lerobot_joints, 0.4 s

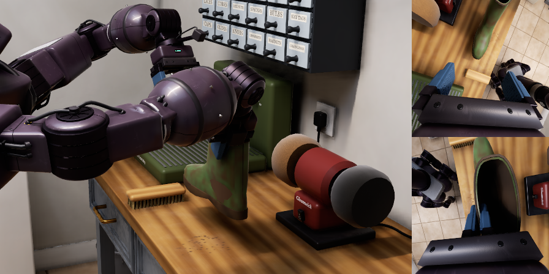R joints 109 15 -65 59 -67 87 -67, 620 209 231, -35 34 -87, 70 71 0, 5. L joints -41 90 77 129 113 -70 1, 449 403 304, 41 -33 -85, -53 -84 7, 94. Torso joints 181. Camera 1011 -911 614, -34 90 -29, 93 36 1
{"right_j1.pos": 109.1, "right_j2.pos": 14.6, "right_j3.pos": -64.7, "right_j4.pos": 59.2, "right_j5.pos": -66.5, "right_j6.pos": 86.9, "right_j7.pos": -67.0, "right_grip.pos": 5, "left_j1.pos": -40.9, "left_j2.pos": 89.7, "left_j3.pos": 76.6, "left_j4.pos": 128.6, "left_j5.pos": 112.8, "left_j6.pos": -70.4, "left_j7.pos": 0.5, "left_grip.pos": 100, "t1.pos": 181.3}

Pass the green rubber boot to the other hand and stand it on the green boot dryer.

{"right_j1.pos": 112.0, "right_j2.pos": 7.8, "right_j3.pos": -64.6, "right_j4.pos": 56.7, "right_j5.pos": -66.9, "right_j6.pos": 83.7, "right_j7.pos": -62.4, "right_grip.pos": 0, "left_j1.pos": -39.2, "left_j2.pos": 93.7, "left_j3.pos": 66.5, "left_j4.pos": 124.7, "left_j5.pos": 116.7, "left_j6.pos": -53.4, "left_j7.pos": -16.9, "left_grip.pos": 100, "t1.pos": 181.7}
